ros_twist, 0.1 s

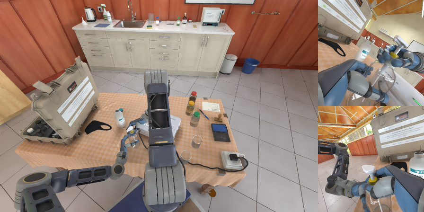R 552 -190 148, -55 72 -43, 79 62 2, 7, tips 18 33 102, 18 50 103, 5 55 104, -8 37 46. L 567 -198 83, 9 -99 -10, -100 -9 0, 64, tips 14 3 105, 19 -76 108, 4 -72 105, -10 -74 102. Camera 124 -51 831, 54 -44 -72, -63 -77 0

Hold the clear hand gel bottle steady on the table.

right_twist: {linear: {x: -0.006, y: -0.016, z: 0.002}, angular: {x: 0.01, y: -0.01, z: 1.40}}
right_gripper: {position: 0.000}
right_thumb: {thumb_x: 0.000, thumb_y: 0.000, thumb_z: 0.000}
right_index: {index_x: 0.001, index_y: -0.009, index_z: -0.010}
right_middle: {middle_x: 0.000, middle_y: 0.000, middle_z: 0.000}
right_ring: {ring_x: 0.000, ring_y: 0.000, ring_z: 0.000}
left_twist: {linear: {x: 0.000, y: -0.001, z: 0.000}, angular: {x: 0.00, y: 0.00, z: 0.00}}
left_gripper: {position: 0.049}
left_thumb: {thumb_x: 0.000, thumb_y: 0.000, thumb_z: 0.000}
left_index: {index_x: 0.000, index_y: 0.000, index_z: 0.000}
left_middle: {middle_x: 0.000, middle_y: 0.000, middle_z: 0.000}
left_ring: {ring_x: 0.000, ring_y: 0.000, ring_z: 0.000}
